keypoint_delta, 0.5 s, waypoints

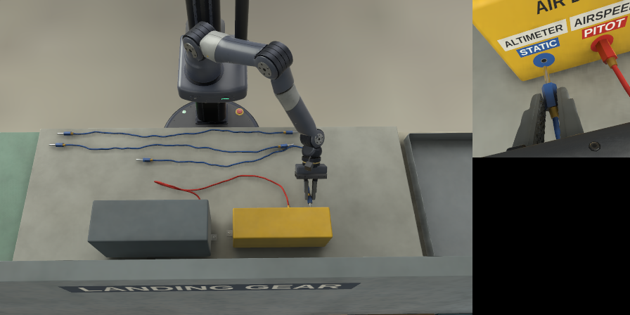R 291 1494 558, 1 62 -78, -100 -1 -2, 16. Base. Camera 1547, 1 90 43, 100 -1 0

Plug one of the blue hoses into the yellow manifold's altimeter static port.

R501499501485500501517500501 B500500500
